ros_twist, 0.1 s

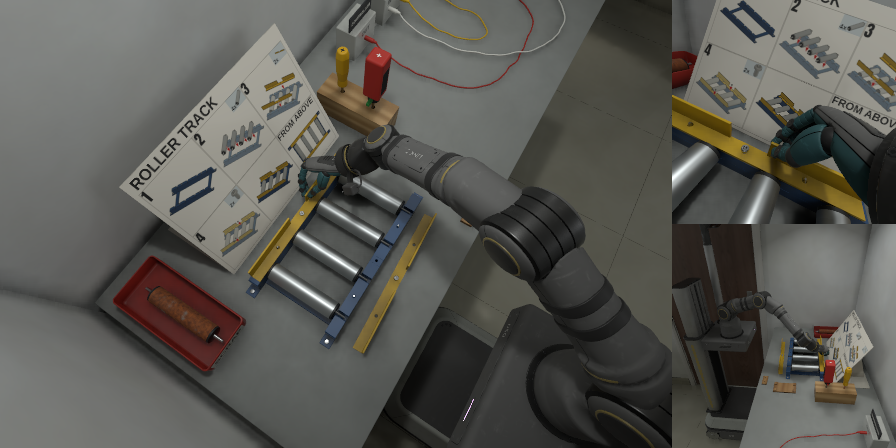R 646 -88 71, 6 47 -88, 100 -4 5, 0, tips 13 35 104, 20 45 105, 4 45 105. Base. Camera 404 176 813, 19 -30 -94, -84 -54 0

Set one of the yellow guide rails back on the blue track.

twist: {linear: {x: 0.000, y: 0.000, z: 0.000}, angular: {x: 0.00, y: 0.00, z: 0.00}}
gripper: {position: 0.000}
thumb: {thumb_x: -0.020, thumb_y: -0.160, thumb_z: 0.070}
index: {index_x: 0.020, index_y: 0.070, index_z: 0.040}
middle: {middle_x: 0.000, middle_y: 0.070, middle_z: 0.040}
cmd_vel: {linear: {x: 0.000, y: 0.000}, angular: {z: 0.00}}
